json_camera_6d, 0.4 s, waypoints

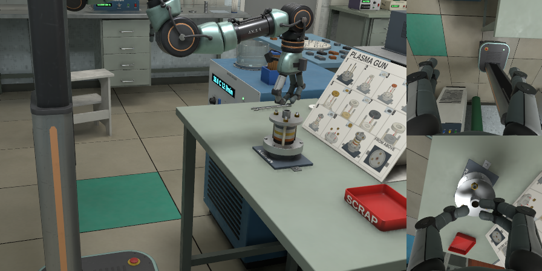R 229 -89 1305, -5 93 37, 66 -25 71, 15, tips 0 -17 130, 12 15 131, -12 15 131. L -163 -343 1725, -5 93 37, 30 37 -88, 126, tips 0 75 145, 12 -74 147, -12 -74 147. Base. Camera 554, 4 -93 -37
{"right": {"position": [0.229, -0.089, 1.305], "rotation": [-0.752, -0.278, 0.598, 0.658, -0.254, 0.709], "gripper": 0.015, "thumb": [0.000, -0.017, 0.130], "index": [0.012, 0.015, 0.131], "middle": [-0.012, 0.015, 0.131]}, "left": {"position": [-0.163, -0.343, 1.725], "rotation": [0.953, -0.068, 0.296, 0.300, 0.366, -0.881], "gripper": 0.126, "thumb": [0.000, 0.075, 0.145], "index": [0.012, -0.074, 0.147], "middle": [-0.012, -0.074, 0.147]}, "base": [0.000, 0.000, 0.000]}

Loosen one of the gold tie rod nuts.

{"right": {"position": [0.205, -0.067, 1.333], "rotation": [-0.752, -0.278, 0.598, 0.657, -0.254, 0.709], "gripper": 0.015, "thumb": [0.000, -0.017, 0.130], "index": [0.012, 0.016, 0.131], "middle": [-0.012, 0.016, 0.131]}, "left": {"position": [-0.164, -0.343, 1.725], "rotation": [0.953, -0.068, 0.296, 0.300, 0.365, -0.881], "gripper": 0.126, "thumb": [0.000, 0.075, 0.145], "index": [0.012, -0.074, 0.147], "middle": [-0.012, -0.074, 0.147]}, "base": [0.000, 0.000, 0.000]}
